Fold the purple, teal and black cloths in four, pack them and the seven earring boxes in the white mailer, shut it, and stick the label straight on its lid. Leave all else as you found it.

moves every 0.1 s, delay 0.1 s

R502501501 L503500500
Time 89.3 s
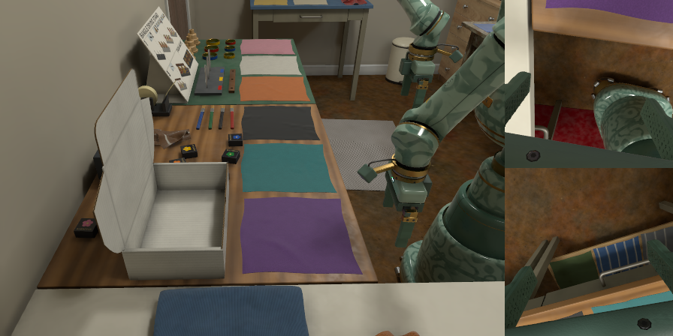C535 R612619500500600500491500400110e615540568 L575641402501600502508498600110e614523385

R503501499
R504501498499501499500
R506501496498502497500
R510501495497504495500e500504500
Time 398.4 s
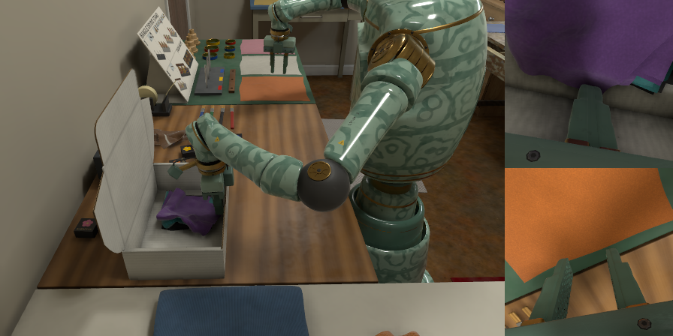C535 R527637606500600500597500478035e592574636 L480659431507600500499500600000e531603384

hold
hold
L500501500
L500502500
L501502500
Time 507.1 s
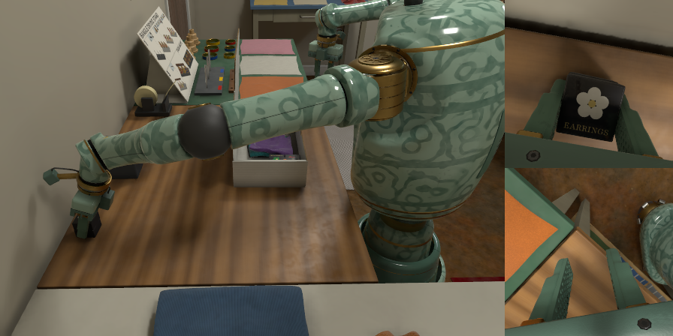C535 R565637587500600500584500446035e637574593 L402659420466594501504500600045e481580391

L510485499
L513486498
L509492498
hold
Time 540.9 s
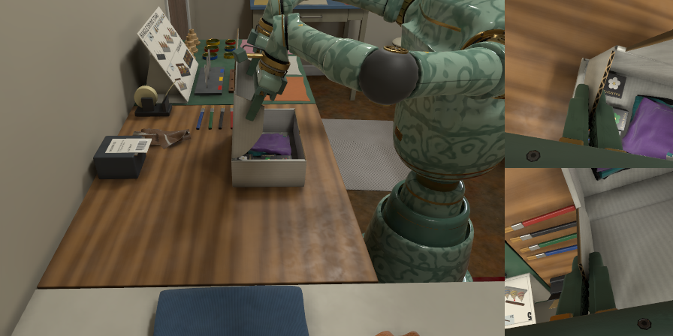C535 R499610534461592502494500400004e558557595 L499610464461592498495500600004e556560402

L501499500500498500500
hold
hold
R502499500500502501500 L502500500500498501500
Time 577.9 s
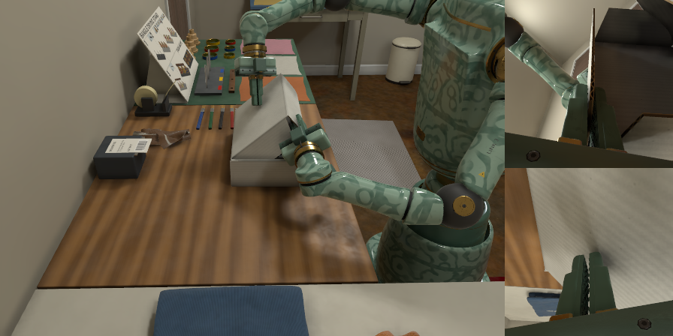C535 R505622505505586450594513532004e565560566 L529617476489483598415552499005e604628400

hold
R502500500 L503497501501501498500
R504499500 L504496501501501493500
L504496501501501489500
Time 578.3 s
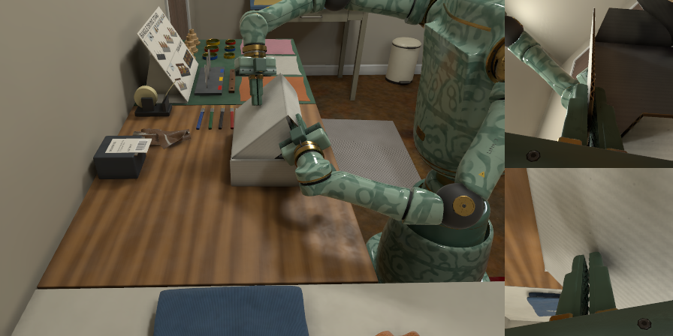C535 R505622505505586450594513532004e565560566 L529617476488483598416554499005e604628399

L504495501501501487506
R500500499 L504495501501501486500
L504495500500501485514
L503497500500500485500
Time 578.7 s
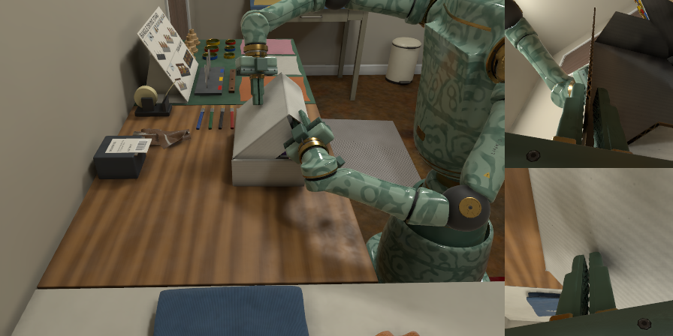C535 R506622505505587450594513532004e565560567 L530614476486485598428569501011e606627397

R500499500 L502496500500500487500
L502497500500500491500
L502498500500500494500
hold
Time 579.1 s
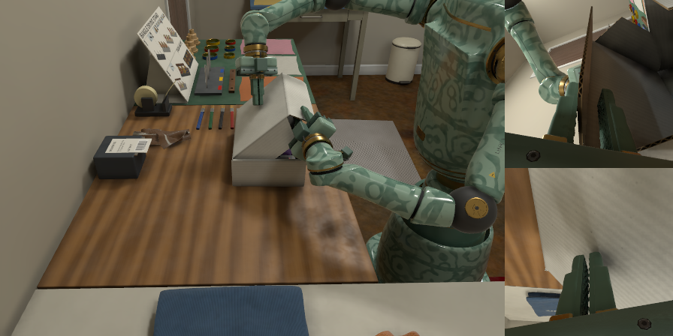C535 R506622505505586450594513532004e565560567 L531613476484488598443582501020e607626394

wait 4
L500500499
hold
L500500499
hold
hold
L502501493
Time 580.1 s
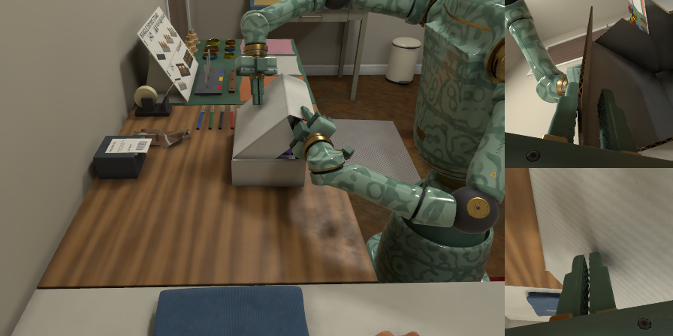C535 R506622505505586450594513532004e565560567 L532613476483488598445584500020e607625393

L503502485
L504503476
L506503470
L506502468
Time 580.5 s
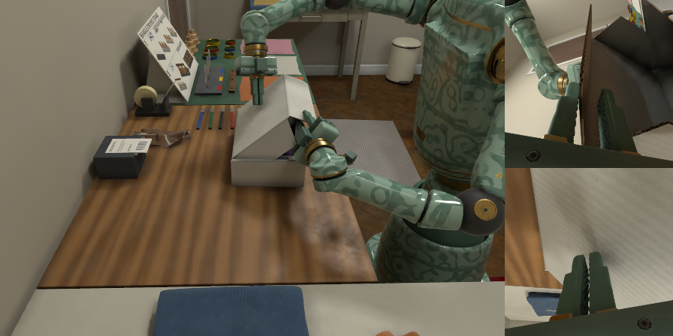C535 R506622505505586450594513532004e565560567 L532614470483489598445584500020e609624390

L507503470499499501497
R501500500 L508501478496498504500
R502501500 L509499489494497507500
R502501500 L509498499492496509500
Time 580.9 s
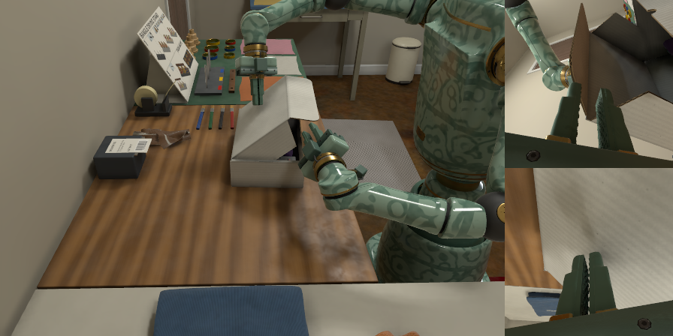C535 R506622504505586450594513532004e565560567 L535615457482491598443582497017e615621384

R502501500 L509496504490495511495
R503502500 L510496509489494512500
R503503500 L510497512488493513500
R503503501 L509497513488493513500
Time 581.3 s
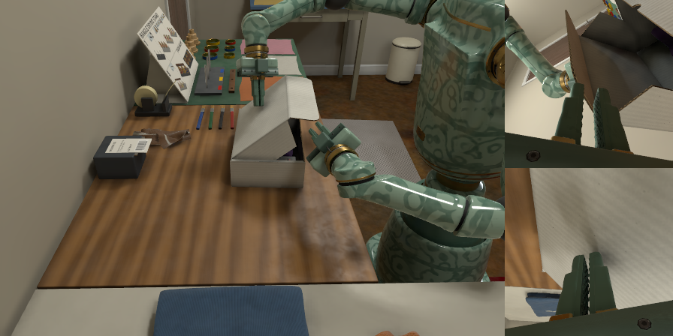C535 R506623504505586450594513532004e565560568 L539614458476500597433572483012e620618379

R503504501 L509498512489494512497
R503504500 L509498511490495511500
R503504500 L508500511490495511500
R503504500 L507501512490494510500e501491493
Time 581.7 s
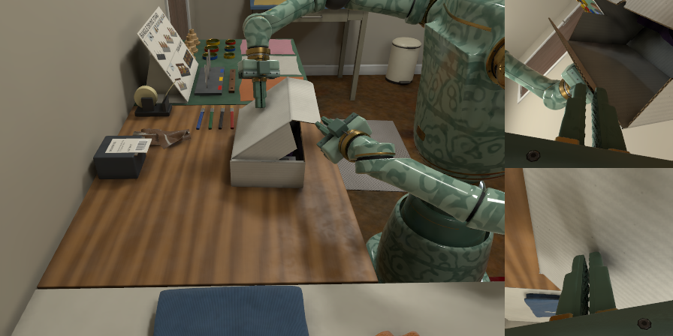C535 R508624504505586450594513532004e565560569 L543613464464512593423552463008e624614375

R503504500 L506501514491495509500
R503505499 L504502517491496509500
L502503520491496509503
L500503524492496509503
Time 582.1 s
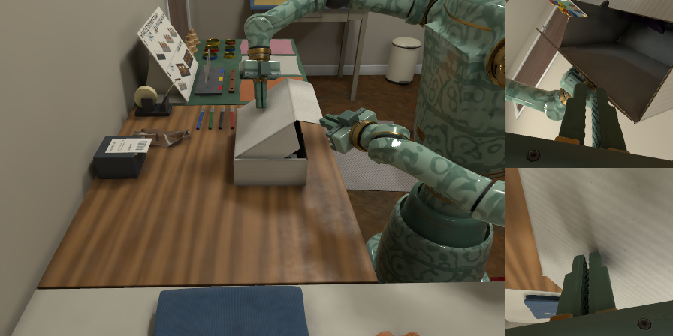C535 R508625505504587450594514532004e565560570 L546614469454519587420533450008e623610372

L498504528493496509497
L498505529493496508500
L497505531492496508500
L495505532493496508500
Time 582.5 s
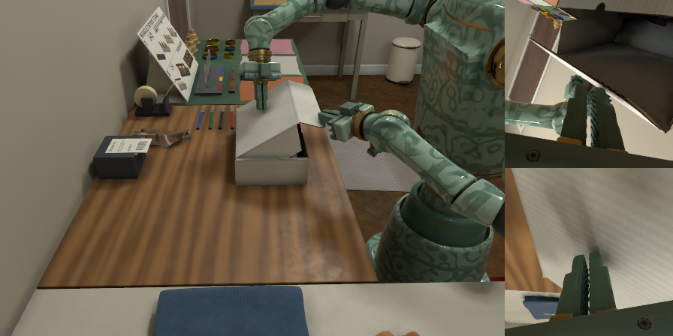C535 R509626505505587450594513532004e565560570 L546616481447522581420517443006e619620380

L495505533493496508500
L496504528494497506500e495525538
L498503520496498504503e510531545
L499502510498499502503e515525535
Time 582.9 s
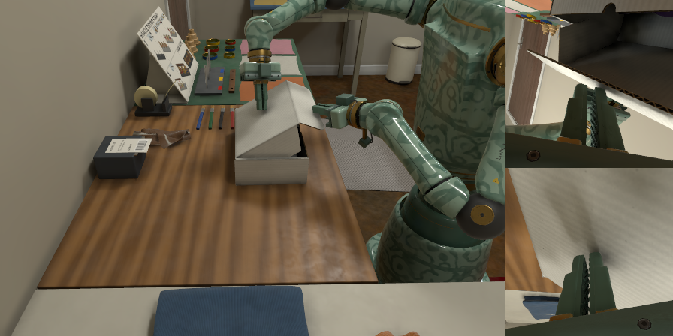C535 R509626505505586450594513532004e565560570 L544618494440524576422502437006e615632397

hold
hold
hold
hold
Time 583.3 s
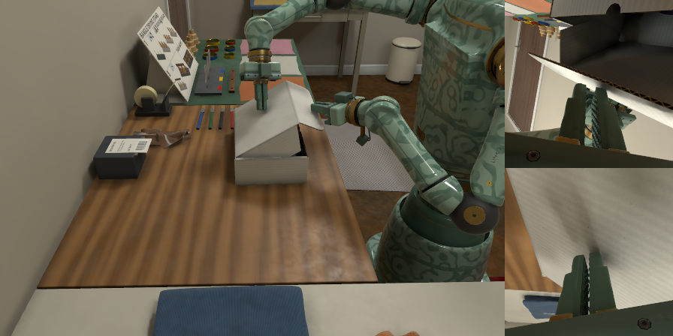C535 R509626505505586450594513532004e565560570 L544619497438524575423500437008e619639406

L500500500500500500503
L500500500500500500503
L500500500500499500497
hold
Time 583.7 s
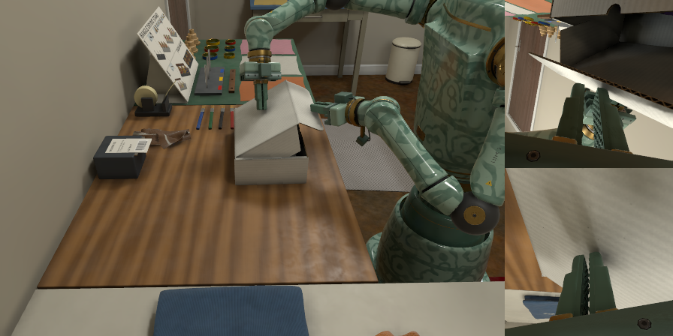C535 R509626505505586450594513532004e565560570 L543619497438524575423500436005e619639406

L501499500500500500500
L502498502e504505509
R500500500 L504497504e514515527
L503499504e517516531
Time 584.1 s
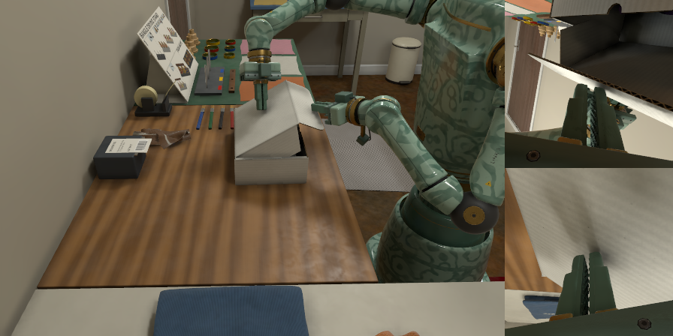C535 R509626505505586450594513532004e565560570 L544618497438524575423500436005e620640408

L501503502500500500504e511509517
L498507501500500500504
R501501500 L497509500
L497509500
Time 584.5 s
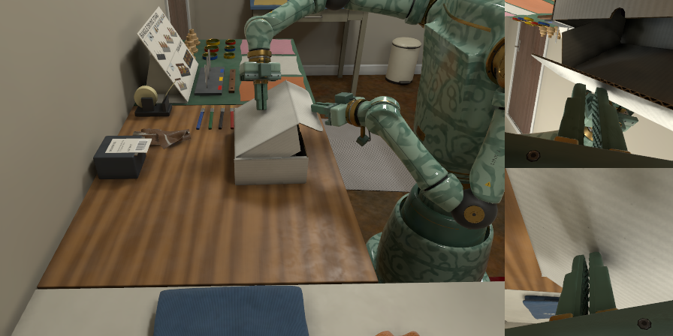C535 R509626505505586450594513532004e565560570 L544620498438524575423500436009e624644416

L496509500
R501501499 L495509500
L495509500500500500503
R501501500 L495508500500500500503
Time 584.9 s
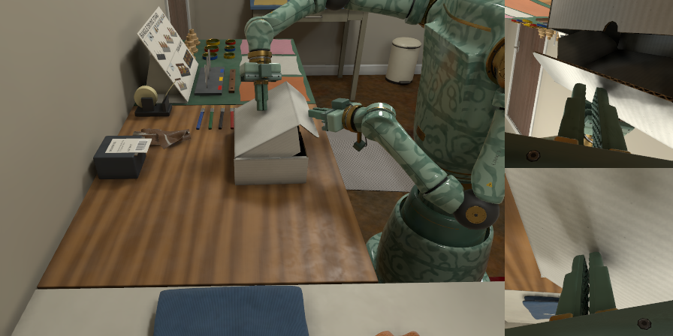C535 R509627505505586450594513532004e565561570 L542624498438524575423500436009e626644416

R501501500 L495508500500500500497
R501501500 L495507500
R501501500 L495506500
L496505500
